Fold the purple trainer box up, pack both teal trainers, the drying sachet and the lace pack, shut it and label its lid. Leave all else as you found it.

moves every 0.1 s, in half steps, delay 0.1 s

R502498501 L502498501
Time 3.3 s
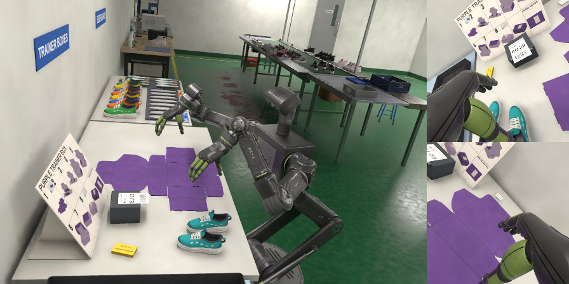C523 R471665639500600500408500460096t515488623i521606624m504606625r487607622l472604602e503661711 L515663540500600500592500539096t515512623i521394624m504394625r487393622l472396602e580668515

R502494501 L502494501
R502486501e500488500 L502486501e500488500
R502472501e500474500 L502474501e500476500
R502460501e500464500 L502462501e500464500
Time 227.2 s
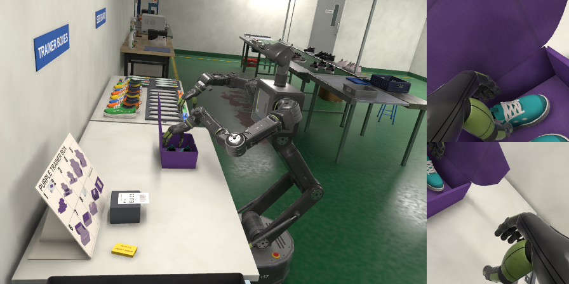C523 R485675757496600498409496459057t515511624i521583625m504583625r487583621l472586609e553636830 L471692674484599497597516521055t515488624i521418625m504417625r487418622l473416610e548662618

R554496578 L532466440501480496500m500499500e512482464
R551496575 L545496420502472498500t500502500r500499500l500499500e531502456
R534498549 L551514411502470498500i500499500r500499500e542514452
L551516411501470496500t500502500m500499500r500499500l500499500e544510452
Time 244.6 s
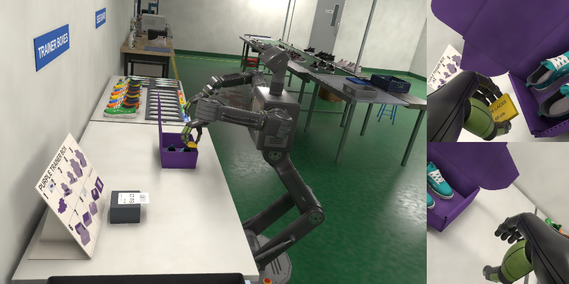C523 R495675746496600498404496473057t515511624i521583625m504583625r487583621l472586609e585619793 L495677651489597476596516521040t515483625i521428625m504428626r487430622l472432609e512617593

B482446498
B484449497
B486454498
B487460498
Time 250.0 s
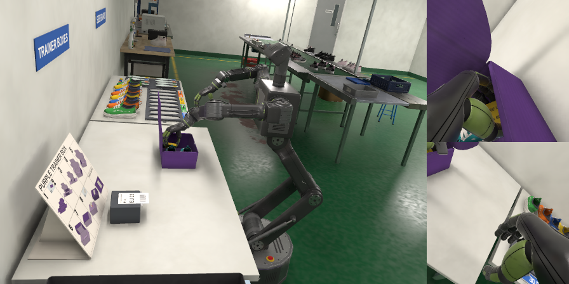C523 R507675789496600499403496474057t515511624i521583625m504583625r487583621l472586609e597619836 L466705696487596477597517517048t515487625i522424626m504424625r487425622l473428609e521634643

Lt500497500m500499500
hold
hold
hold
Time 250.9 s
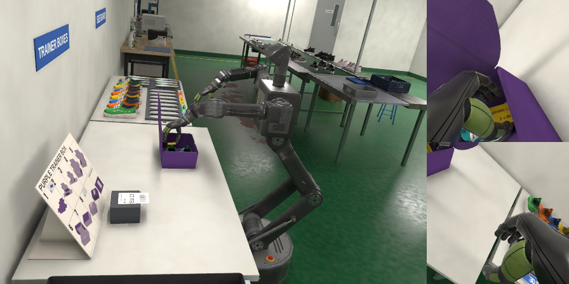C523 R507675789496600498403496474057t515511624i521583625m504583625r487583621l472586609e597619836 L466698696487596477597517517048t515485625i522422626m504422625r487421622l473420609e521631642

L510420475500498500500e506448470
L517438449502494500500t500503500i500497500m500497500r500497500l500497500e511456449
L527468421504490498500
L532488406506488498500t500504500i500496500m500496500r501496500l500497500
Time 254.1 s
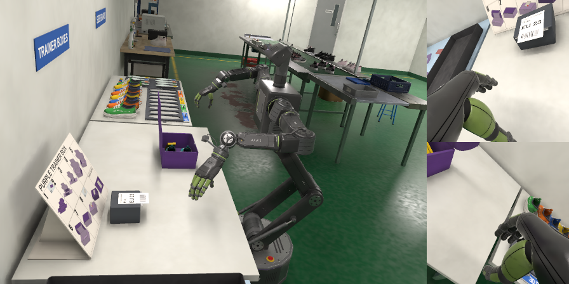C523 R507674789496600499403496474057t515511624i521583625m504583625r487583621l472586609e597619836 L513685549499600500565500576096t515512623i521394624m504393626r487393622l472395602e607631569

hold
B500500499
B502504492
B504511480
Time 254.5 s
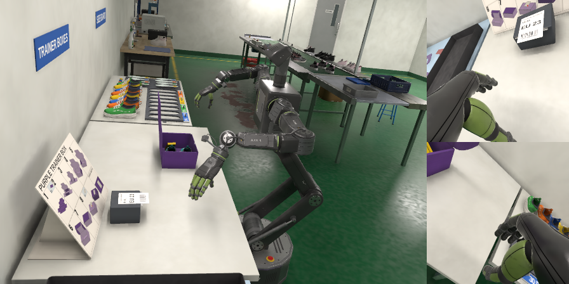C523 R508675789496600499403496475057t515511624i521583625m504583625r487583621l472586609e597619836 L513685549500600500565501576096t515512623i521395624m504393626r487393622l472395602e607631569

B507520465
B511527453
B514532442
L496504496 B515536434
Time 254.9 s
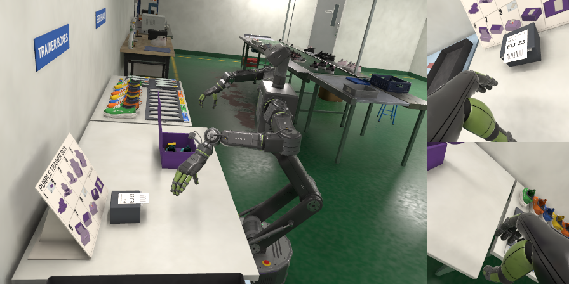C523 R515675791496600499401496486057t515511624i521583625m504583625r487583621l472586609e608619828 L493685552499600500574501568096t515512623i521395624m504393626r487393622l472395602e591631561

B517539428
B517540427
B517539429
B515536434
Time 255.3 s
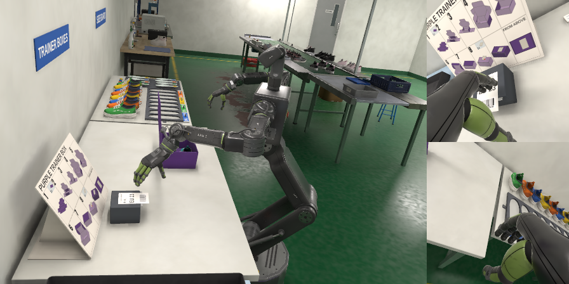C523 R527675791496600500400496505057t515511624i521583625m504583625r487583621l472586609e627619809 L460685561499600500585501553096t515512623i521395624m504393626r487393622l472395602e555631551

B514532440
B511527451
B508520463
B505512477
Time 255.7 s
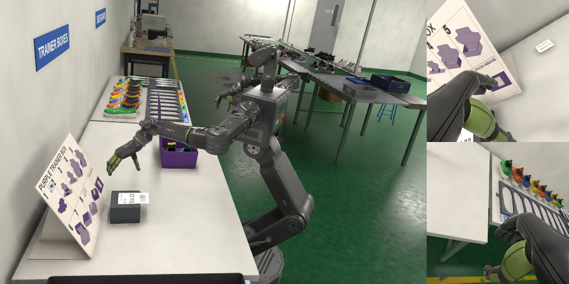C523 R539675790496600501403496524057t515511624i521583625m504583625r487583621l472586609e640619789 L429686577500600500594500535096t515512623i521395624m504393626r487393622l472395602e523631549

hold
hold
hold
hold
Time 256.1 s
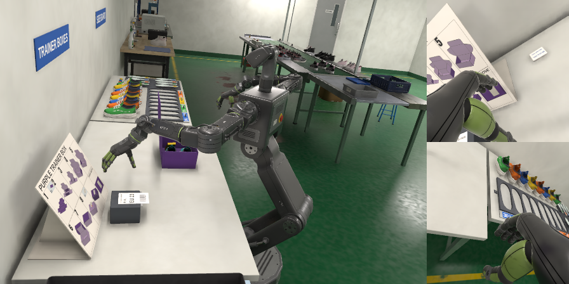C523 R541675790496600501404496527057t515511624i521583625m504583625r487583621l472586609e643619785 L425685580499600500595501533096t515512623i521395624m504393626r487393622l472395602e516631549

hold
hold
hold
hold
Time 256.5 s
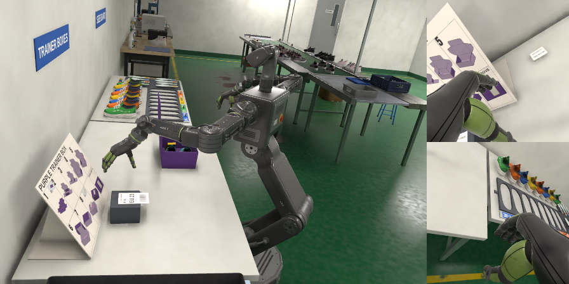C523 R541675790496600501404496527057t515511624i521583625m504583625r487583621l472586609e642619785 L425685580499600500595501533096t515512623i521395624m504393626r487393622l472395602e516631549

hold
Li499500500m500502500
Li498500500m500519498r500508501l500503501
Li496500500m501549483r500541495l502524507
Li495500500m502556459r502563468l506554496
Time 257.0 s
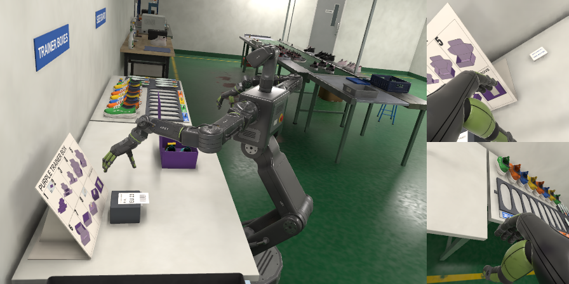C523 R541675790496600501404496527057t515511624i521583625m504583625r487583621l472586609e642619785 L425685580499600500595501533096t515512623i520394624m504400625r487395622l472397603e516631549

Lm502536455r503550448l507559468
Lm501512470r502522457l505536455
Ll501509466
Lm500501496r500500496l500499486
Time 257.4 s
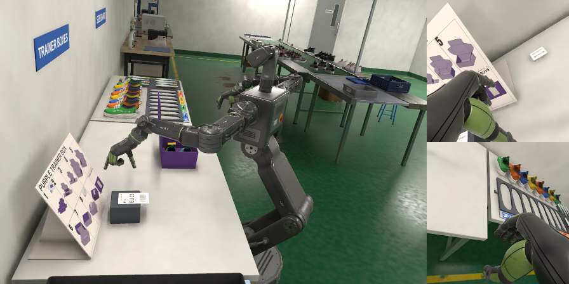C523 R541675790496600501404496527057t515511624i521583625m504583625r487583621l472586609e642619785 L425685580499600500595501533072t515512623i515395624m506456578r490460575l479462575e516631549

Lr500500498l500499496
Lr500500498l501500498
Lr500500498
Lr500500498l500500499
Lt500498501i499505502r500499497
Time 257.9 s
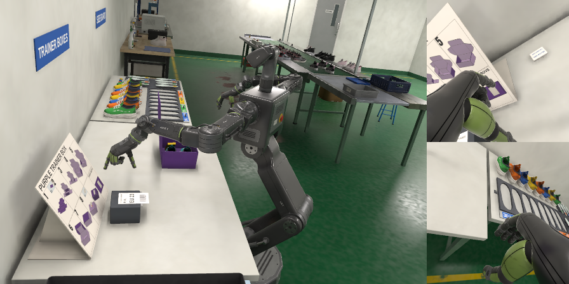C523 R541675790496600501404496527057t515511624i521583625m504583625r487583621l472586609e642619785 L425685580499600500595501533072t515512623i515395624m506457574r490461568l479461560e516631549

L485506528500502500500t500495501r500499498
L465518567500504500500t500493501i500505501
L449526589500504500500t500493501i500506500
L441528591500506500500t500493501i500507500
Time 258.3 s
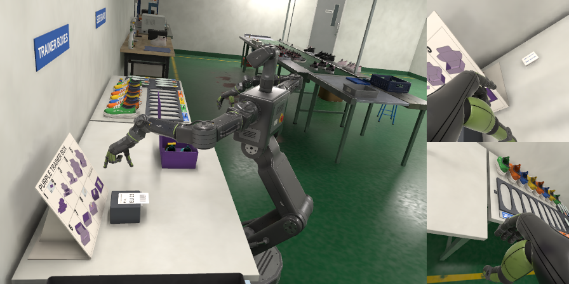C523 R541675790496600501404496527057t515511624i521583625m504583625r487583621l472586609e642619785 L420688589500600500595500531063t514507624i515401625m506457574r490460566l479461560e510629552

L431528575500506500500t500491500i500505500
L419528557500506500500i500506498
L409528533500506500500i500509492e427498577
L402528509500506500500t500498497i500507491e437502579
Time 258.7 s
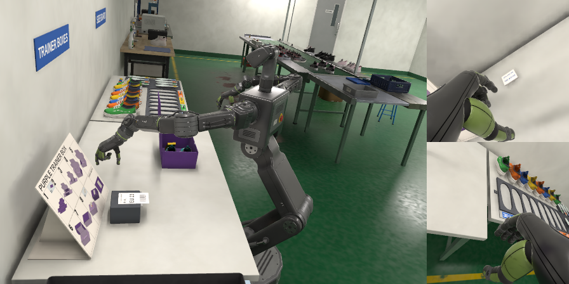C523 R541675790496600501404496527057t515511624i521583625m504583625r487583621l472586609e642619785 L404695604501600500596500526048t515496625i515411624m506457574r490460566l479461560e492627566

L404524492501504502500t501493492i501509485
L412518486499504503500t501488483i500504492
L426514486499504503500i501503494
L455508491t500498500i501503498m500500499r500500499l500500499
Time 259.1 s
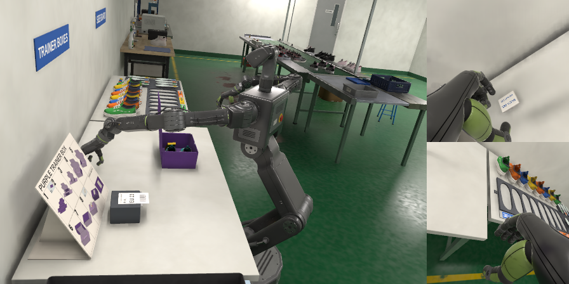C523 R541675790496600501404496527057t515511624i521583625m504583625r487583621l472586609e642619785 L384700604501600500597499523032t516486612i515421610m506457574r490460566l479461560e479630584

L486500494t499503502i500501498m501500500r500499500
Lt500500498i499500500m501500500r500499500
Lt500495495i500503500m500500499r500500499l501500499
Lt499500500i500501500m499500500r500501500l501500500
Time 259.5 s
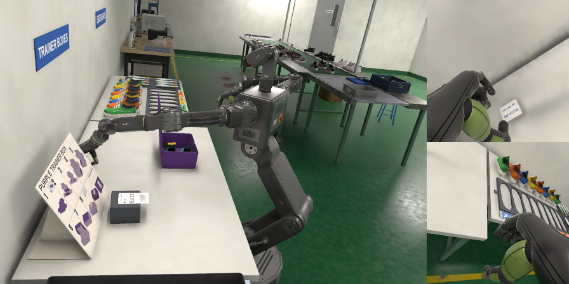C523 R541675790496600501404496527057t515511624i521583625m504583625r487583621l472586609e643619785 L380701603500600500597500522031t516485610i516422608m507457574r490459566l478461559e476633591

Lt500500498i500499500
L499510498500498500500r500500501l500500501
L498528496500496500500
L496540496500494500500
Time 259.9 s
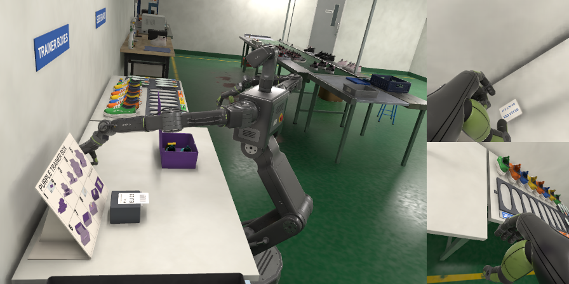C523 R541675790496600501404496527057t515511624i521583625m504583625r487583621l472586609e642619785 L380703603500600500597500523029t516484607i516422608m506457574r490460566l479461559e476633591

L496544496500494500500
L496540497
L499536498
L502526499
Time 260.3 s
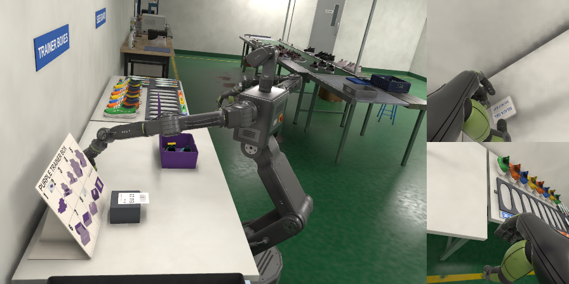C523 R541675790496600501404496527057t515511624i521583625m504583625r487583621l472586609e643619785 L379712602501600500597499526030t516484607i516422608m506457574r490460566l479461560e475640597

L502512499
hold
L502496499
hold
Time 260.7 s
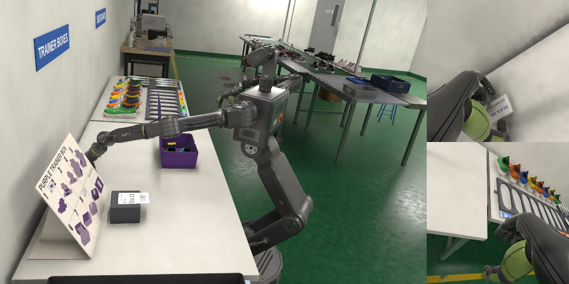C523 R541675790496600501404496527057t515511624i521583625m504583625r487583621l472586609e643619785 L379715602501600500596500526030t516484607i516422608m506457574r490460566l479461560e475643599

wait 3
L502498499
hold
L502500499
hold
L503500501
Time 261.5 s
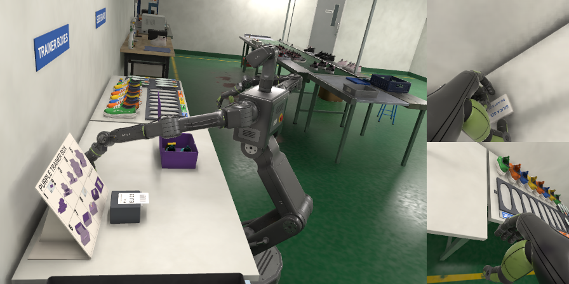C523 R541675790496600501404496527057t515511624i521583625m504583625r487583621l472586609e643619785 L379715602500600500596500526030t516484607i516422608m506457574r490460566l479461560e475643599

Lt500496500i500504500
hold
L502498499t501496500i501505500
Lt501496500i501505500
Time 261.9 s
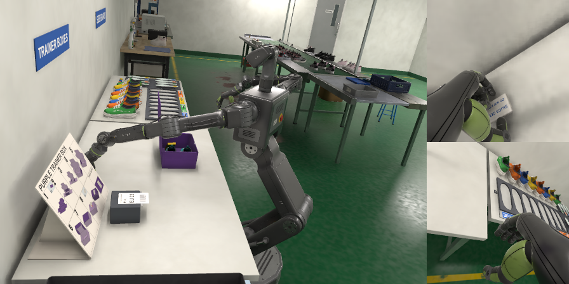C523 R541675790496600501404496527057t515511624i521583625m504583625r487583621l472586609e643619785 L379715602500600500596500526024t516481607i516426608m506457574r490460566l479461560e475643599

Li501505500
Li500505500
Lt500502499i500501499
L502500499t500500499i501503499m500500499r500500498l500500499
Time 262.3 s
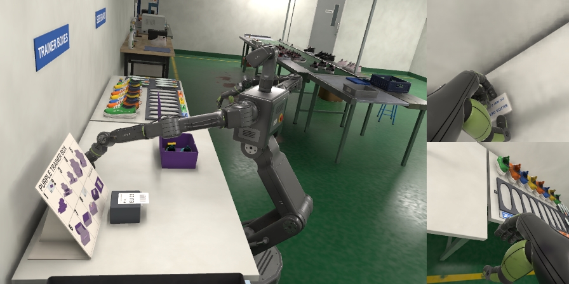C523 R541675790496600501404496527057t515511624i521583625m504583625r487583621l472586609e643619785 L379716602500600500596500526020t517478607i517431608m506457574r490460566l479461560e475643599

Lt500498499m500500497r500500497l501500497
Lt500496499i500504499r500500497
Lt500496499i500504499m500500497r500500497l501499497
L502500499t500496499i500505499m500500497r500500497
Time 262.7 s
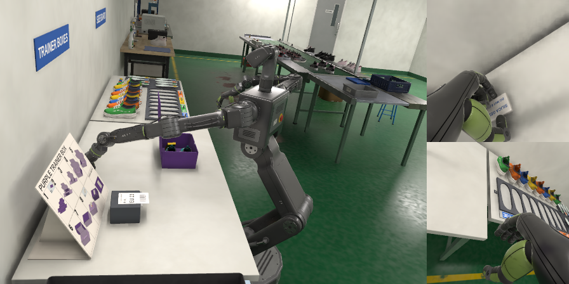C523 R541675790496600501404496527057t515511624i521583625m504583625r487583621l472586609e643619785 L379716602500600500597500526019t517478606i517432608m506456572r490460564l479461557e475643600

Lm501500497r500500497l500500498
Lm501500497r500500497l500500498
Lm500500497l500499498
hold
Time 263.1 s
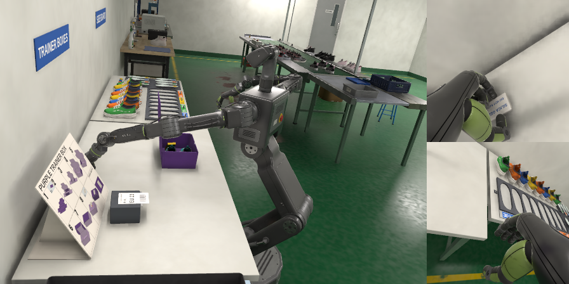C523 R541675790496600501404496527057t515511624i521583625m504583625r487583621l472586609e643619785 L379716602500600500596500526017t517477606i517432608m507456567r490460560l479460554e475644600

Lt500498499m500499498r500499499l500499499
L502502499
hold
Li501505498r500499499
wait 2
L502492499
L502484499
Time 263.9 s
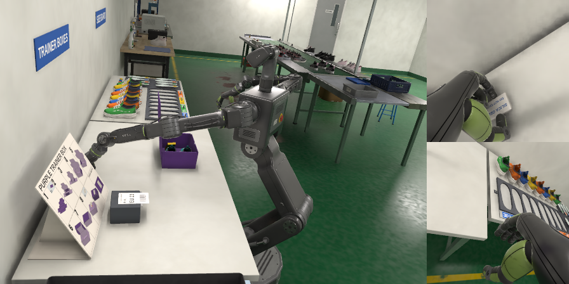C523 R541675790496600501404496527057t515511624i521583625m504583625r487583621l472586609e642619785 L379716602500600500596500526018t517476606i517432608m507455565r490458558l478459553e475644600

L502478499
L504474500
L515460504
L528446506
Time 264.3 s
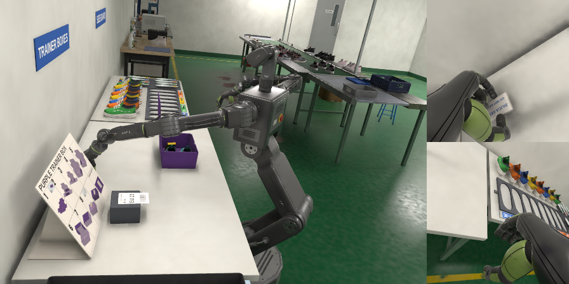C523 R541675790496600501404496527057t515511624i521583625m504583625r487583621l472586609e643619785 L379711602500600500596500526018t517476607i517432608m507455565r490458558l478459553e475641597

L540438504500502500500
L550438502500506500500
L564444494502516499500
L579450487502524499500
